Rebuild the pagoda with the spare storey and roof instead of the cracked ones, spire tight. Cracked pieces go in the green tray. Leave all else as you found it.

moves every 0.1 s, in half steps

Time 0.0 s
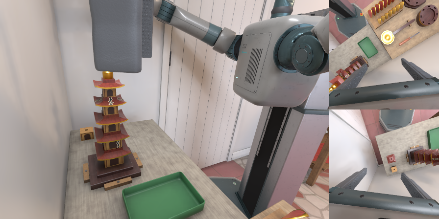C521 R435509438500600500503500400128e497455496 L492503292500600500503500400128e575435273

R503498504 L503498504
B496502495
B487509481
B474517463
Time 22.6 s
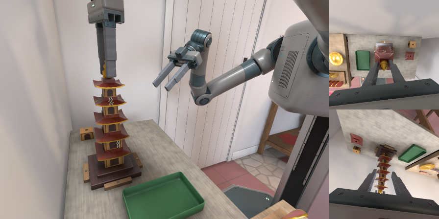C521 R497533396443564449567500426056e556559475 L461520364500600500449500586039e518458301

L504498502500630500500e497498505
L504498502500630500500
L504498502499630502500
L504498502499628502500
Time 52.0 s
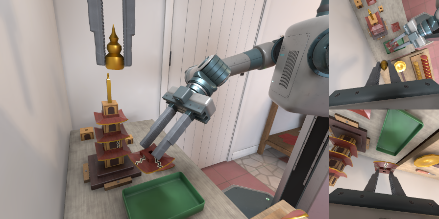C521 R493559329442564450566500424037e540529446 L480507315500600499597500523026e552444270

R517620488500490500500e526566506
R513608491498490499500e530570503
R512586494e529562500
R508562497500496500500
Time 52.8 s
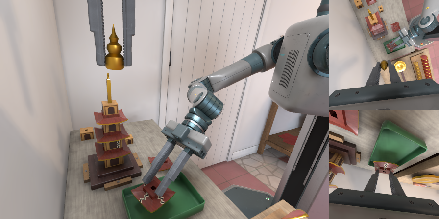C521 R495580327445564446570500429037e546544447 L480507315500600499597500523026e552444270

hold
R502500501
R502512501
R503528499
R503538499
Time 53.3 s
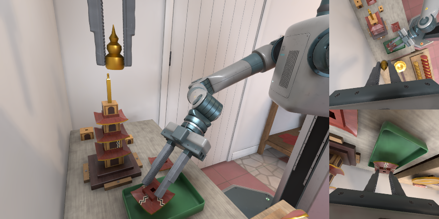C521 R495583327446564446570500429037e547545447 L480507315500600499597500523026e552444270

R503540499
R503534499
R504528502
R504516502
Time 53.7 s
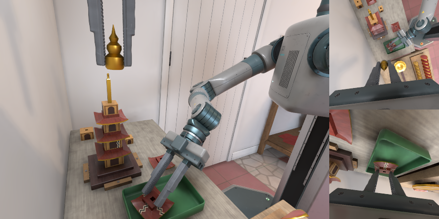C521 R495590326446564446570499429037e549549446 L480507315500600499597500523026e552444270

hold
hold
R502498501
hold
R502498501500500500517
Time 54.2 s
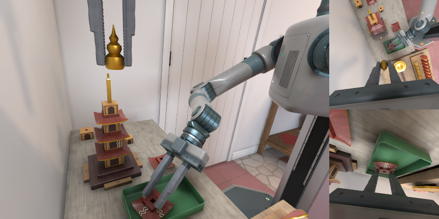C521 R495591326445564446570500429037e550549446 L480507315500600499597500523026e552444270

hold
hold
hold
R504494502
R511478510
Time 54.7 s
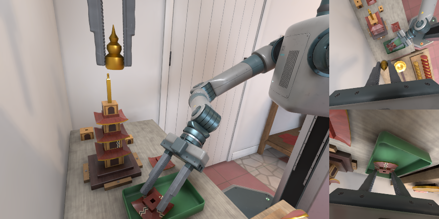C521 R496590326446564446570500429054e549549446 L480507315500600499597500523026e552444270

R520458523e487486523
R526434548499504502500e481478544
R523418573500508500500
R510412594500514500500
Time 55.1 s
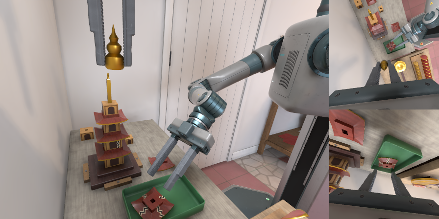C521 R499579335444564448568500427054e547547453 L480507315500600500597500523026e552444270

R493414606500518500500
R473424611502522501500
R452432613502524501540e484466566
R431442607500524500540e485462559
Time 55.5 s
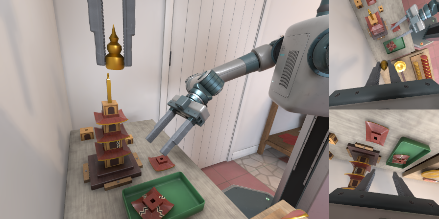C521 R494566355437564456558500418080e544542466 L480507315500600499597500523026e552444270

R417450598500524500540
R407464577500522500517
R402474555500518500500
R406490526500512500500
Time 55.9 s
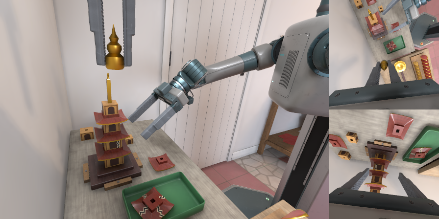C521 R477560367433564463547500412110e542536473 L480507315500600499597500523026e552444270

R413500505500508500500e488478474
R424506488
R434510479
R447512477
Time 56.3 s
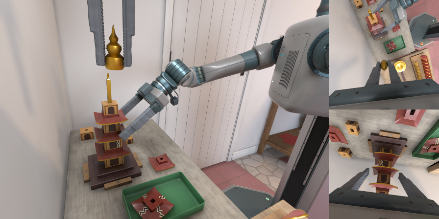C521 R463562365432565465545500411110e540533468 L480507315500600499597500523026e552444270

R458510477
R476506486
R490500493
hold
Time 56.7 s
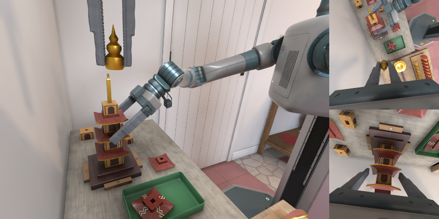C521 R459564363432564465545500411110e540532463 L480507315500600499597500523026e552444270

hold
R504498502499500502460
R504498502500500500460
R502498501500500500460
